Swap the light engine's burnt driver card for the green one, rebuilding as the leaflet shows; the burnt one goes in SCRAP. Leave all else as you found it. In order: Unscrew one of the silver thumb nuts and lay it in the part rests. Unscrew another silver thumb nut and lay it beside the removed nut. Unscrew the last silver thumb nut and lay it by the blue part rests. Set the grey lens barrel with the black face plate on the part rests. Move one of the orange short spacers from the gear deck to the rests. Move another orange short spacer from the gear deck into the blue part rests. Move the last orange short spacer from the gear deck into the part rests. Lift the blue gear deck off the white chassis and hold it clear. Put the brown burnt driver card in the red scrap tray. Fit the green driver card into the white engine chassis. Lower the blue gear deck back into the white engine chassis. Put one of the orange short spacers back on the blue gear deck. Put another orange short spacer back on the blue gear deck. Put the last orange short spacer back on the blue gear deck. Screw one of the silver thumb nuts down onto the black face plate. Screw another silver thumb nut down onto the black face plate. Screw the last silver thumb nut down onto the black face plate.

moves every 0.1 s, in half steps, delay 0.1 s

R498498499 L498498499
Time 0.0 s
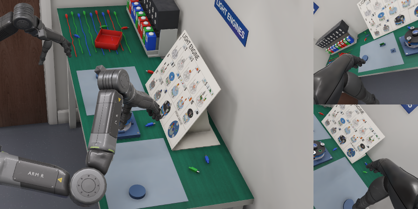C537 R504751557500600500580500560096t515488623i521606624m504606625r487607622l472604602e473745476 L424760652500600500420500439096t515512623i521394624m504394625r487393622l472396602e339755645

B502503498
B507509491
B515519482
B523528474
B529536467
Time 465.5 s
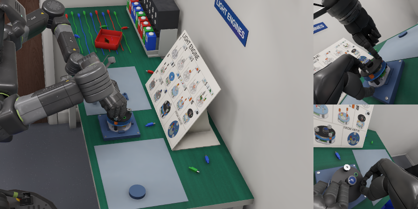C537 R485793611502600502578499438005t513532624i516559625m507544566r491540558l479540553e471715553 L480798630545584470430554546028t515483625i515423626m506456575r490460566l479461560e409753726

R500498500501576502500t505511497m500501498r499501499l500501499
R500498500500534500500
R500498500
Rm500500499r500502499
hold
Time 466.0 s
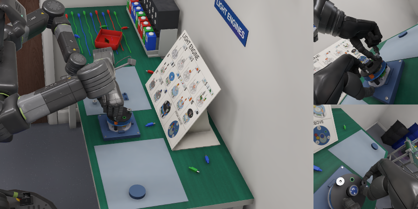C537 R485793611503600501536500407005t515532624i516560625m507545563r490542556l478541551e471719561 L480798630545584470430554546028t515483625i515423626m506456575r490460566l479461560e409753726

Rt502506498i501494498r500501500
Rt500501500i500499500m500500501r500499500
R500498500500480500500t500499500i500501500m500500501
R499498498500440500500t500498500i500501500r500499500
R499498498498404501500t500497500i500501500e498476449 Li501505499
R499498496498388499500t500497500i500502500
R499498496497388497500e498482424
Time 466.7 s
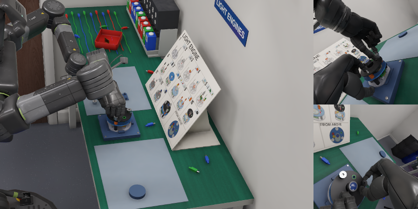C537 R485793611502600502566500425009t515530624i515562626m507545564r490542556l478541551e471716557 L480798631545584470430554546029t515483625i515423626m506456575r490460566l479461560e409753726

R499498496498388499500i499503500m500498503r500498503l500498502
R499498498498386499500m500498504r500499506l500498505e496500397
R499496498499386498500i500501500m499499507r500499506l500499504 Li500505500
R497498497499386498500r500500503e489520387
R497498497498386499500m500500504r500500502l501500502 Li500505500
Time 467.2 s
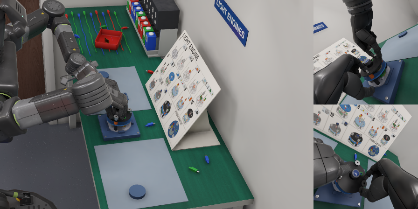C537 R485792611502600501599498513011t515528624i515566626m507543568r490540561l478539555e470715534 L480798630545584470430554546029t515483625i515423625m506456575r490460566l479461560e409753726

R499498498499408498500m500500502r500500502
R502498499501450498500m500500502l500500502
R502500499500482500500m500500502r500500502l500500502
R500500500500498500500r500500502
Rm500501502
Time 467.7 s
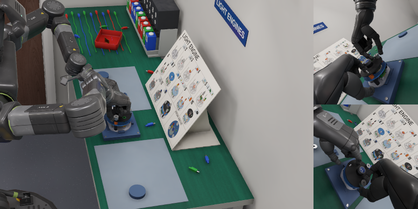C537 R485792611503600502572497569011t515528624i515566626m506543573r490540564l478539558e468720518 L480798630545584470430554546028t515483625i515424625m506456575r490460566l479461560e408753726

Rl500500501
Rt500501501i500497500
Rt500504501i500494500
R498498499t500505500i500494500 Li501504500
Rt501506500i501493500
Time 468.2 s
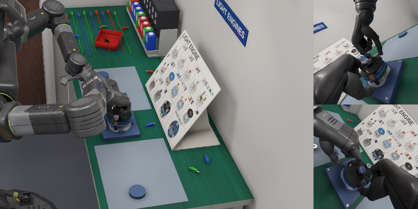C537 R485793611503600502573497568008t515530625i515562626m506544574r490540566l478539559e468720518 L480798630545584470430554546028t515483625i515423625m506456575r490460566l479461560e408753726

Rt501503499i501497499
Rt501506498i501493497m500500499r500500499l501500499
R499500498500506500500t501510497i502489496m500500497r500500497l501500497
R498500499501538502500t501512497i502487496e505486532
R498498499501576502500t501512497m500500497r500500497l501500497
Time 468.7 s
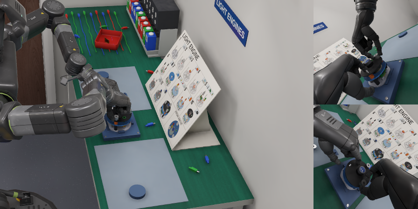C537 R485793611503600502575497566005t515532624i516560626m507544573r490540564l479539558e468720518 L480798630545584470430554546028t515483625i515423625m506456575r490460566l479461560e408753726

R498498501502604501500m500500497r500500497l501500498e514472596
R498498501502612501500m500500497l500500498
R500498500502614501500m500500497r500500497l500500498e507484616
R500498500502616501500
R500498500502614501500t504512496m500500497r500501497l500501498e500500604
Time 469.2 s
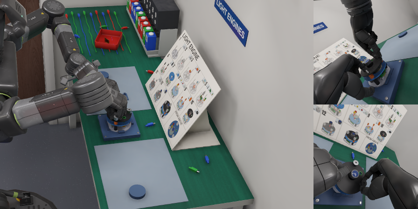C537 R485793611502600502599498483005t513532625i516559626m507544568r491540560l479539554e471715539 L480798630545584470430554546029t515483625i515423626m506456575r490460566l479461560e409753726

R498498501501612502500
R498498501501614502500i501489496m500500497l500501498
R498498501502610501500t505512497m500500497r499501498
R500498500502580501500e500516539
hold
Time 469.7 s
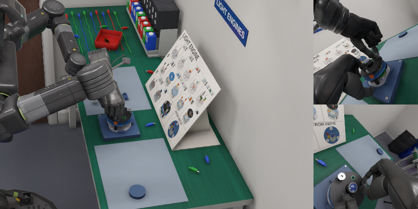C537 R485793611503600501544500410005t514532624i516560626m507544564r490541557l479541552e471718559 L480798630545584470430554546029t515483625i515423626m506456575r490460566l479461560e409753726

Rm500501499r500502499l500501499
hold
Li501505499
Rt502507498i501493498
Rt500501500i500499500r500499500
R500496500500484500500t500499500i500501500
R500496500500444500500t501498500i500501500
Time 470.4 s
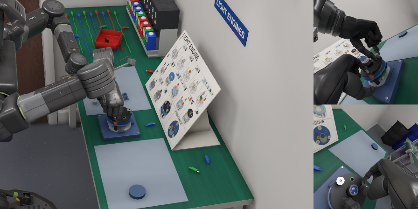C537 R485793611503600501537500407006t514532624i515560626m507545563r490543556l478542551e471719561 L480798631545584470430554546029t515483625i515423625m506456575r490460566l479461560e408753725

R499498498500408500500t501498500i500501500 Li500506500
R499498496498390499500t500497500i500502500e499480436
R499498496498388499500t500497500i500504499
R499498498498386499500m500500502r500499502l500499501e498492411
R499498498499388498500m500498504r500499504l500498504
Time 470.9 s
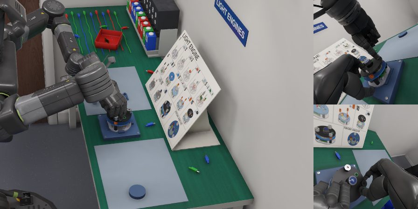C537 R485793611502600501589499454011t514528625i515564626m507545563r490542556l478542551e471715550 L480798630545584470430554546029t515483625i515423625m506456575r490460566l479461560e409753726

R497498497498388499500t501500500m500499508l501498506e495512391
R497498497498388499500m500500505r500499506l500500504e490520389
R499498498498388499500m500500503l500500502
R501498498499404498500m499500502r500499504l500500502e484522413
R501498498502446499500
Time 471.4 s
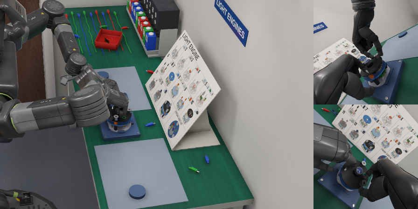C537 R485792611502600501587498548013t515527624i515566625m507544570r490540563l478540556e469718524 L480798630545584470430554546028t515483625i515423625m506456575r490460566l479461560e409753726

R500498500502480499500m500500502r500500502
R500500500m500500502r500500502l500500502
Rm500500502
R499498498t500502500m500500502l501499502
Rt500505500i500496500
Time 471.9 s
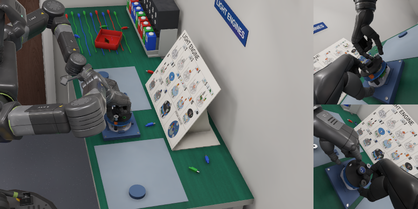C537 R485792611503600502573497568013t515527624i515566625m506543573r490540566l478540559e468720518 L480798630545584470430554546028t515483625i515423625m506456575r490460566l479461560e409753726

Rt500505500
Rt500505500
Rt500500499i500496500
R500500500500502500500t500500499i500496500 Li501505499
R500500500500504500500i500496500
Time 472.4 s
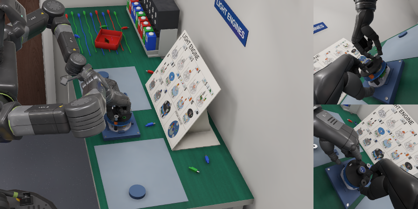C537 R485792611502600502573497568007t515531624i515562625m506543574r490540566l479539560e468720518 L480798630545584470430554546028t515483625i515423625m506456575r490460566l479461560e409753726

R498500501501536502500t500506499i500498499r500500499l500500499
R498500499501576502500t501509498i501496498m500500497r500500497l500500498e514484565
R498498501502606501500t501508499i501497499l501500497
R498498501502612499500i501495499m500500497r500500497e512474611
R498498501502614499500t503508498i501494498m500500497r500500497l501500497
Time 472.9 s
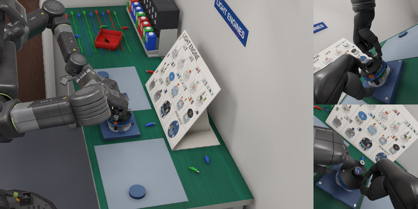C537 R485793611502600502598498522005t513532624i516561625m506543571r490540564l479539558e470717528 L480798630545584471430554546029t515483625i515423625m506456575r490460566l479461560e409753726

R500498500502614501500t503510498i500493498m500500497r500500497e503490609
R500498500502614501500t504511497i501493497m500500497r500500497l500500498
R500498500502614501500t504512496i501492497m500500497r500500497l500500498
R500498500501616502500m500500497l500501498e500518581 Li500506500
R500498500501612502500m500500497r500501498l500501498e495512566
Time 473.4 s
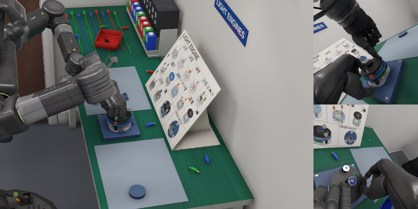C537 R485793611502600502573500432004t513533624i516560625m507544567r491540559l479539554e472717553 L480798630545584471430554546029t515483625i515423625m506456575r490460566l479461560e409753725

R500498500501580502500t504511497m500500497
Li501506500
R501496498502510499500i501490497m500501498r499501499l500501499
hold
hold
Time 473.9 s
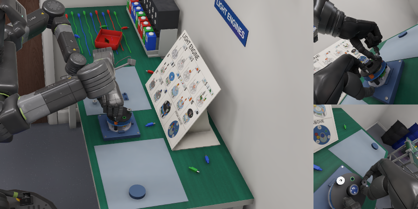C537 R485793611503600501536500407004t514533624i516561625m507544563r490541557l479540552e471719562 L480798630545584470430554546029t515483625i515423626m506456575r490460566l479461560e409753726

Rt503506499i501494499
R501496498500492500500t500501500i500499500e496490499
R501496498500456500500t500499500i500501500
R499498498498416499500t500499500i500501500
R497500497498394499500t500498500i500502500
R497498497498390499500e499482430
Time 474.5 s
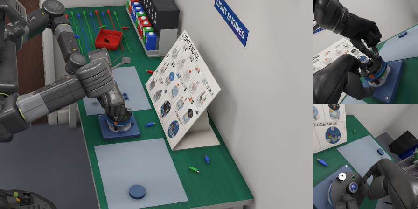C537 R485793611502600502560500420007t514531624i515563625m507545563r490541557l478541552e471716558 L480798630545584470430554546029t515483625i515423626m506456575r490460566l479461560e409753726

R499498498498388499500t500499499
R499498498498386499500i500500499m500499501r500500501l500499501e496492404
R499498498498386499500
R499496498499386498500t500499500m500500502r500500502l500500502
R499500496498390499500m500500502l501500501e490526389
